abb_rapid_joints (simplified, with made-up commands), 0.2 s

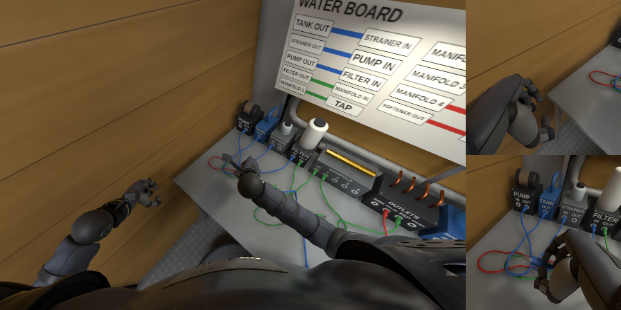R joints 10 19 -49 122 -20 -91 103, 455 -66 133, 35 36 -87, 72 -69 0, 3, tips 18 34 106, 18 58 108, 7 45 63, -10 43 56, -22 42 51. L joints -32 37 5 139 23 -56 59, 368 243 152, 18 -46 -87, -93 -36 0, 14, tips 17 -27 106, 17 -67 108, 7 -43 75, -10 -40 66, -22 -39 59. Torso joints 802. Base. Head -6 54. Camera 122 -6 703, 58 -6 -81, -10 -100 0
T_ROB_R: MoveAbsJ [10.4,19.0,-49.2,121.8,-20.0,-90.9,102.8], v10, fine, tool0;
T_ROB_R: g_MoveTo 2.8;
T_ROB_R: Set_thumb [17.8,33.6,106.3];
T_ROB_R: Set_index [18.3,58.0,107.9];
T_ROB_R: Set_middle [6.7,44.7,62.7];
T_ROB_R: Set_ring [-10.2,43.1,55.6];
T_ROB_R: Set_little [-21.7,41.6,51.0];
T_ROB_L: MoveAbsJ [-32.4,37.4,5.1,139.4,23.5,-56.1,59.0], v10, fine, tool0;
T_ROB_L: g_MoveTo 13.6;
T_ROB_L: Set_thumb [17.2,-26.6,106.5];
T_ROB_L: Set_index [17.4,-67.0,107.5];
T_ROB_L: Set_middle [6.7,-43.4,74.7];
T_ROB_L: Set_ring [-9.9,-40.0,66.2];
T_ROB_L: Set_little [-21.6,-38.8,59.3];
Set_torso [801.5];
Set_base [0.0,0.0,0.0];
Set_head [-5.7,54.3];

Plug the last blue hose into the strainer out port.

T_ROB_R: MoveAbsJ [10.3,19.1,-49.1,121.9,-19.8,-90.7,102.8], v80, fine, tool0;
T_ROB_R: g_MoveTo 0.0;
T_ROB_R: Set_thumb [18.3,37.9,104.0];
T_ROB_R: Set_index [19.4,52.5,105.2];
T_ROB_R: Set_middle [6.7,44.4,63.3];
T_ROB_R: Set_ring [-10.6,42.5,55.9];
T_ROB_R: Set_little [-21.2,41.5,51.3];
T_ROB_L: MoveAbsJ [-31.9,37.2,4.7,139.3,23.2,-56.5,59.1], v80, fine, tool0;
T_ROB_L: g_MoveTo 13.8;
T_ROB_L: Set_thumb [17.2,-26.7,106.5];
T_ROB_L: Set_index [17.2,-66.2,107.5];
T_ROB_L: Set_middle [6.7,-43.4,74.8];
T_ROB_L: Set_ring [-9.9,-40.4,66.1];
T_ROB_L: Set_little [-21.2,-38.8,58.9];
Set_base [0.0,0.0,1.9];
